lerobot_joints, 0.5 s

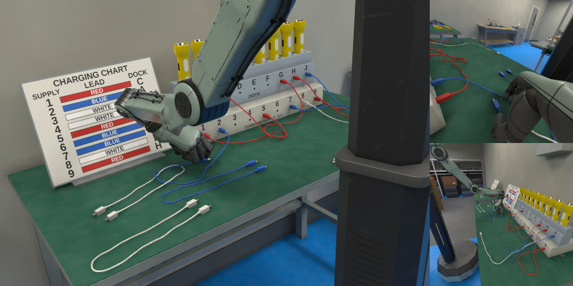R joints 12 32 51 -36 -108 160, 555 -258 25, 9 -42 -90, -98 -22 0, 19, tips 22 30 128, 23 84 130, 8 53 89, -14 48 80. Torso joints 714. Base. Camera -285 631 599, 59 -70 -40, -78 -62 -7
{"j1.pos": 11.8, "j2.pos": 32.1, "j3.pos": 50.8, "j4.pos": -36.1, "j5.pos": -108.3, "j6.pos": 160.4, "grip.pos": 17, "thumb_x.pos": 22.0, "thumb_y.pos": 29.8, "thumb_z.pos": 128.2, "index_x.pos": 22.6, "index_y.pos": 83.6, "index_z.pos": 130.3, "middle_x.pos": 8.3, "middle_y.pos": 52.5, "middle_z.pos": 89.2, "ring_x.pos": -13.5, "ring_y.pos": 48.4, "ring_z.pos": 79.5, "t1.pos": 713.8, "forward.pos": 0.0, "left.pos": 0.0, "turn_left.pos": 0.0}

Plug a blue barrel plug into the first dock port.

{"j1.pos": 13.9, "j2.pos": 34.2, "j3.pos": 42.6, "j4.pos": -35.9, "j5.pos": -103.1, "j6.pos": 162.2, "grip.pos": 15, "thumb_x.pos": 22.0, "thumb_y.pos": 32.3, "thumb_z.pos": 128.2, "index_x.pos": 22.6, "index_y.pos": 80.1, "index_z.pos": 130.3, "middle_x.pos": 8.3, "middle_y.pos": 52.9, "middle_z.pos": 88.5, "ring_x.pos": -13.6, "ring_y.pos": 48.5, "ring_z.pos": 79.2, "t1.pos": 713.8, "forward.pos": 0.1, "left.pos": 0.0, "turn_left.pos": 0.0}
